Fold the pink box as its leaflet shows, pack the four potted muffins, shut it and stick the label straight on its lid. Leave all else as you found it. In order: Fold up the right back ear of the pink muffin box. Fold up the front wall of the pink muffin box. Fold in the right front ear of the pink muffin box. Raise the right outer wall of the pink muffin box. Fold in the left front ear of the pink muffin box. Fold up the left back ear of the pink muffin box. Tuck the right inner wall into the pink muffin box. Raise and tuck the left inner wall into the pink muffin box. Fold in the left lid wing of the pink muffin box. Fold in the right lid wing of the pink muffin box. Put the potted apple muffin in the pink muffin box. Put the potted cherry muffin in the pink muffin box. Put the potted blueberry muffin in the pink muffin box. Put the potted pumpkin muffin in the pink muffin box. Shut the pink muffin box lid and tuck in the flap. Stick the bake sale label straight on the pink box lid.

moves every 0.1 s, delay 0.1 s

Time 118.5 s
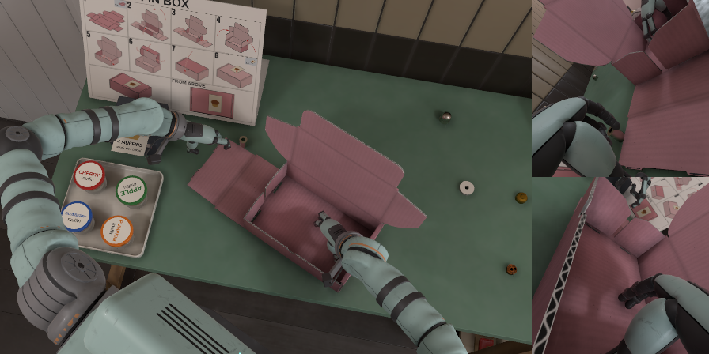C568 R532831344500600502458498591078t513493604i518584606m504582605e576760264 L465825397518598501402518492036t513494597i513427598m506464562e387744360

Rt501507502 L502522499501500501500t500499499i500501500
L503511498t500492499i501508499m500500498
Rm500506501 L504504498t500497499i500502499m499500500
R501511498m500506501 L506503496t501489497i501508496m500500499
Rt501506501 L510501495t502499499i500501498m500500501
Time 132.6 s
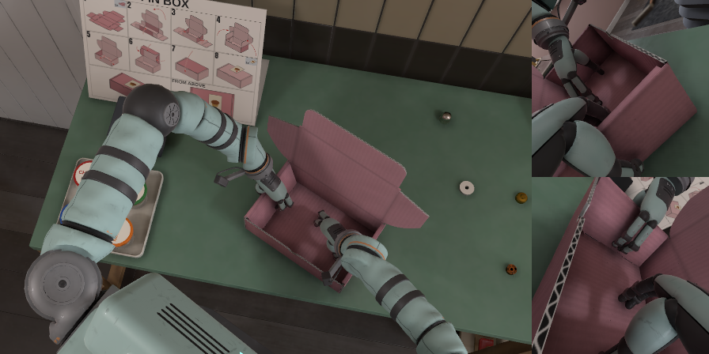C568 R531831344500600501458499591075t512495604i517582605m503582604e576760264 L500828367492600506417490555031t513480604i517438605m503437605e450720367

hold
L500500500
hold
L500500501
L499500501
hold
L499500501
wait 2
L499499501499500499500t499500500i500505499
L498499502498500497500m500503500
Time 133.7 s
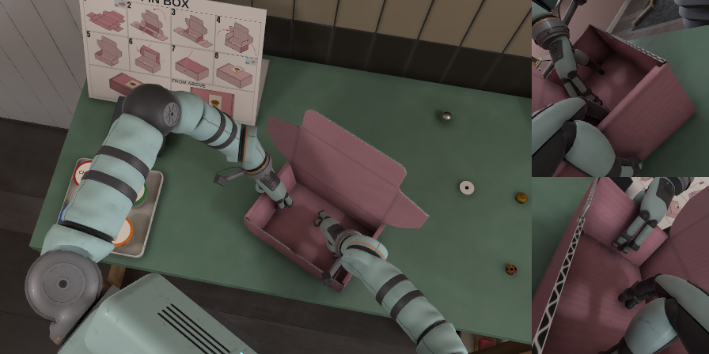C568 R532831344500600501458499591075t512496604i517583605m503583604e576760264 L500828367492600505417491556030t513480604i518438606m503437605e449720368

L497499502498499497500
L497498502498500497500t500498500i500504499
L498498501498500498500t501495499i500506499m500505499
L498498501t501494499i500507499
L499498501t501494499i500508499m500506499
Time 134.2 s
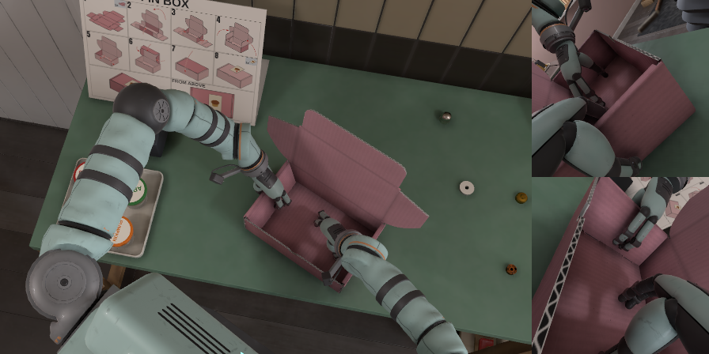C568 R532831344500600501458499591075t512496604i517583605m503583604e576760264 L499827368497600502417497556028t513478604i518438605m503437606e445722369

Lt500495499i499509498
L500499500t500494499i499510498m500507499
Lt500493498i499511498m500508498
Lt501491498i500511498
Lt501489497i500512498m500508498
Li500512497
Lt501488496i500513497
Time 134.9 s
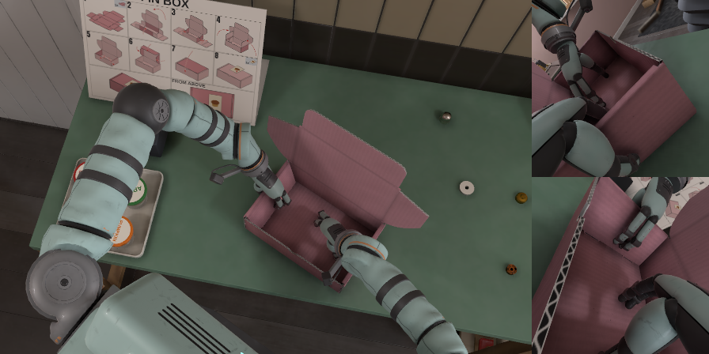C568 R532831344500600501458499591075t512496604i517583605m503583604e576760264 L499827368497600501417497555023t513475603i518440606m503439606e445722369

L499499501t501486496m501508498
L498499502t501485495i499514496m501509497
L498498502
L498498502t501485495i499515496m500510497
Lt501483494i499517495m500511497
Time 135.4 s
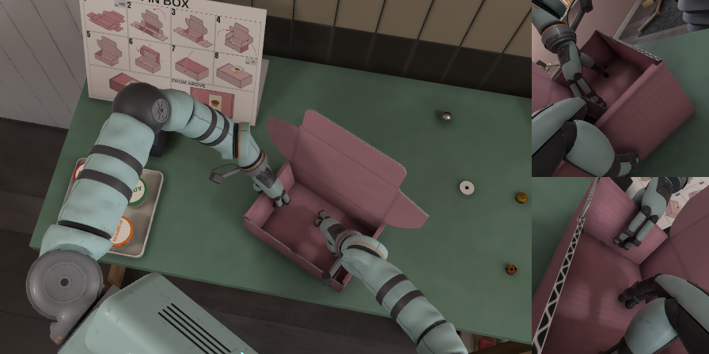C568 R532831344500600501458499591075t512496604i517583605m503583604e576760264 L499827368497600501417497555020t513473603i518441605m504440605e445722369

Lt501483494
Lt502482493i499517495m500510497
L501497500500500499500t502481492i500516495m500510497
L501497500t502480492i500516495
Lt502479491i500515495m500508498
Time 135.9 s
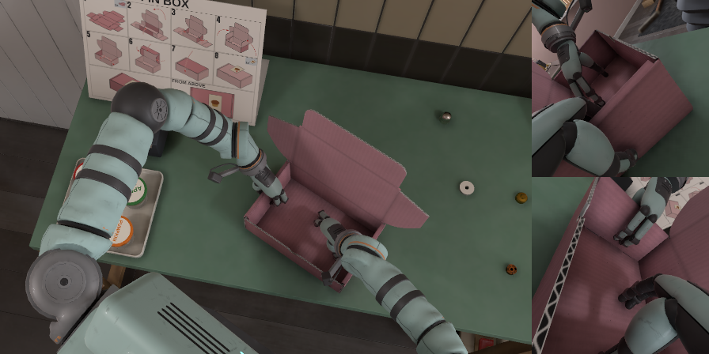C568 R531831345500600501458499591075t512495604i517582605m503582604e576760264 L498827368498600502417498555009t514469602i518448604m503447604e444722369

Lt502478490i499514495m500507498
Lt502477489i499514495m500506498
L501497498t502475487i499515494m500507497
Lt503474486i499516493m501508497
L501497499t503473485i499517492m501509497
L501498499499500499500
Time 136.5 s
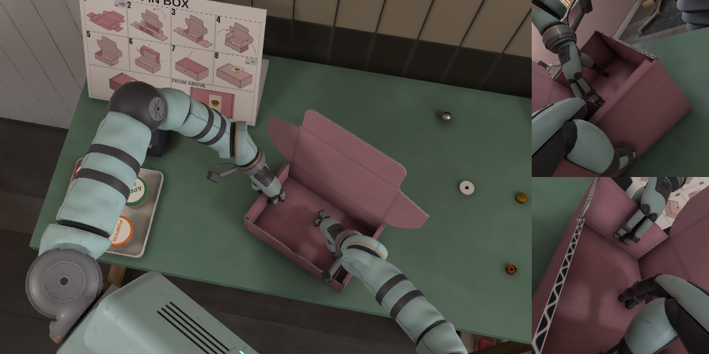C568 R531831345500600501458499591075t512495604i517582605m503582604e576760264 L498827369498600501417498555004t513467603i516451604m504450604e444722369

L501498499499500498500
L501498500499500499500
hold
hold
L501499500499500498500
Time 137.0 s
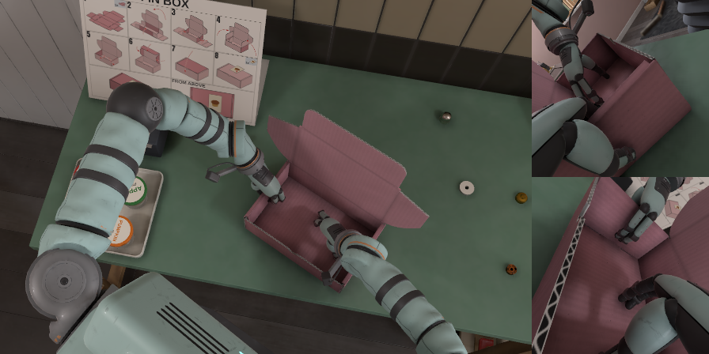C568 R531831345500600501458499591075t512495604i517582605m503582604e576760264 L498827368500600500417500556004t512467603i514452604m504451605e443723370

L501501500497500495500t503479490i503514494m500506497
L501503500496500494500t502483493i503511496m500505498
L500506500496499495500t501486494i502509497m500504498
L500509500498499497500t500488496i500507498m500503499
R502511496 L501511499t500490496i500506498m500503499
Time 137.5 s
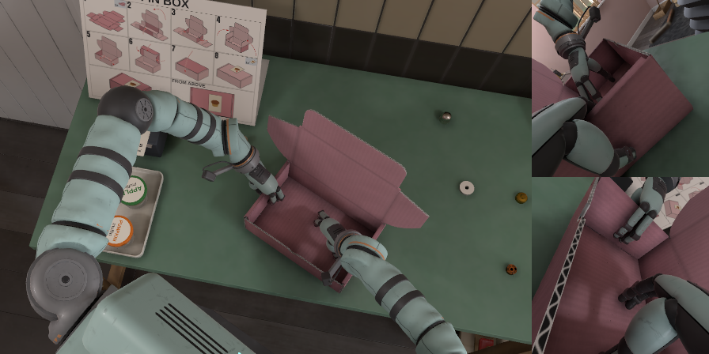C568 R531831344500600501458499591075t512495604i517583605m503582604e576760264 L498828369508599494417510555004t513467602i518451605m503450605e438727371

L501514499t501491497i500508497m500504498
L501516499t501491498i499507498m500504499
L501518499t501492498i499506498
R502512498 L500518500
L498517501
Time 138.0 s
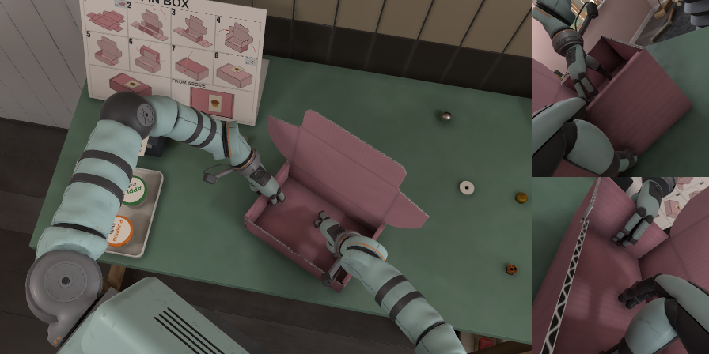C568 R531831344500600501458499591074t511497605i517583605m502584605e575760265 L498830368509600495417510555005t512471604i517454604m503453604e439730370

R502513498 L498517501i500503499
hold
Lt502490497m500501500
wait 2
L499512500t501495499i500501500
L500507500t499500500i499500500m500500499
L500503500499501501500t500501500i500499500m500499500
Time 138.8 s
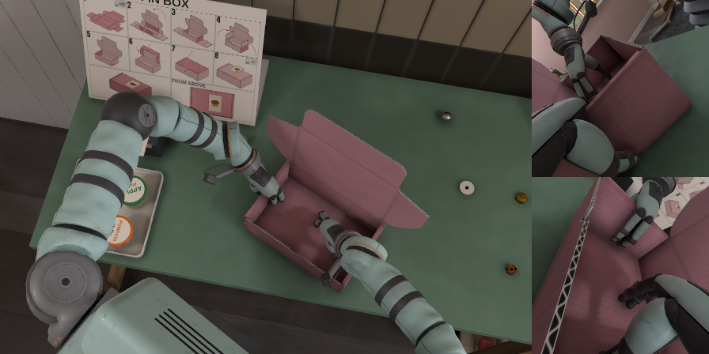C568 R531831344500600501458499591074t511496605i517583605m503583604e575760265 L498830368508600495417509555007t512472604i517453604m503453604e439730370

L500498500501501503500t500501500i500498500m500498500
L501494500502500503500t500502500i500498500m500497500
R502511496 L501488500502500503500t500503500i500497500m500497500
L500472499502500503500t500508500i500490500m500490500
L500455499501499503500t501513500i501484501m500485501
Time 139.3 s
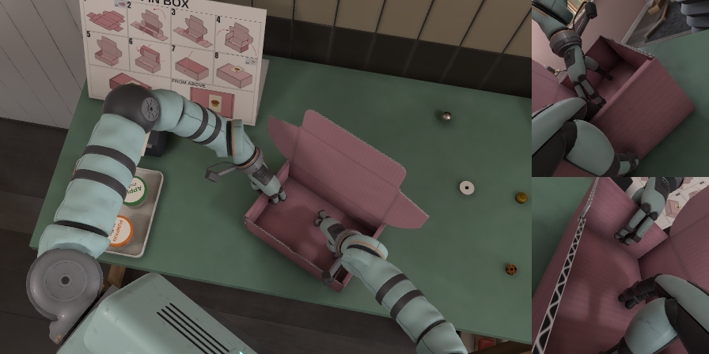C568 R532831345500600501458499591075t512495604i517583605m503582604e576760264 L498823369503600499417503556015t512476604i517449604m503448604e440721370

L498451501500497503500t501518500i500480501m500482501
L495455503499493503500t501519500i500480501m500480501e488461497
L491468505497488502500t500520500i500480500m500481500
L487482507495485501500t500518499i500483499m500481499
L486488508495483501500i500489499m500488499
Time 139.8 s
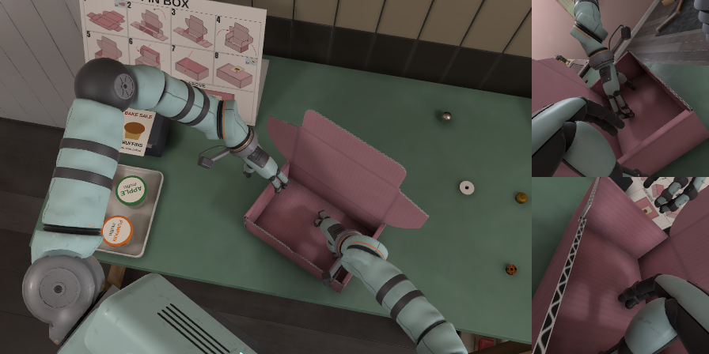C568 R532831344500600501458499591075t512495604i517583605m503582604e576760264 L494803371500600496408502540071t513503605i518419606m503419605e433703369

L486490508495483502500i500494499
L487491508495483502500
L488492509494483501500
L489493509493483500500
L491493510493484499500
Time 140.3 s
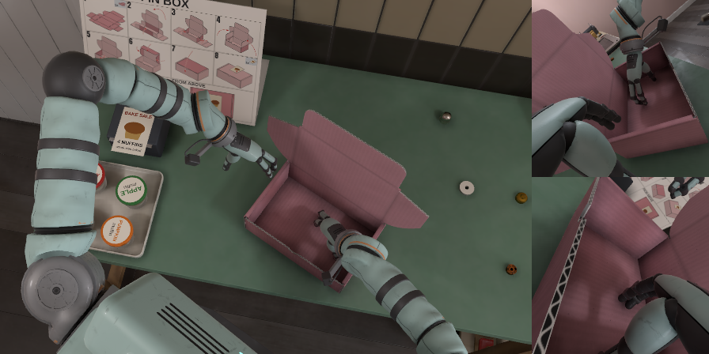C568 R532831345500600501458499591075t512495604i517583605m503582604e576760264 L486799375501599485400503508081t513509604i518413605m503413605e423699369

L494494510492485498500
L495494510491485497500e483507501
L497495511490485497500e482509501
L498495512490485496500e483511501
L499496511490486496500e485512501
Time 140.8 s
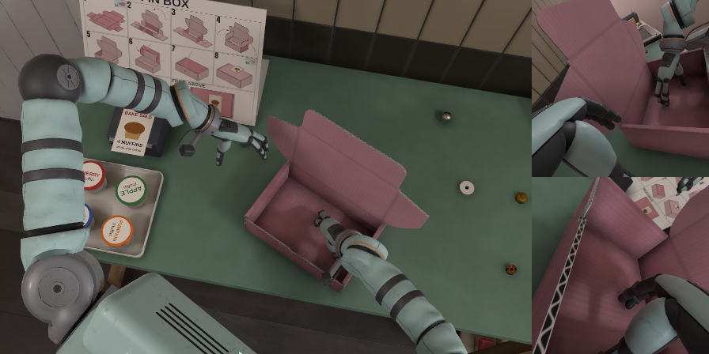C568 R532831345500600501458499591075t512495604i517583605m503582604e576760264 L484796381514594470403507478081t513509604i518413605m503413605e413702369

L500497511490486495500e489511501
L501497512490486495500e489512501
L502496511489487494500e491512501
L502497512489487494500
L502498512489487494500
